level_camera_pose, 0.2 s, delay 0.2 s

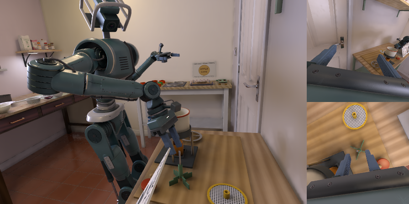R 47 314 540, 35 92 -20, -53 2 -85, 40. L 133 39 1328, 58 7 -81, -81 12 -57, 110. Base. Camera 454, -2 27 96, 100 9 0
R512579385535592480447502415040 L533510582558507419419512443110 B500500500

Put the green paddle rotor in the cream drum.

R513585384533592478445500416040
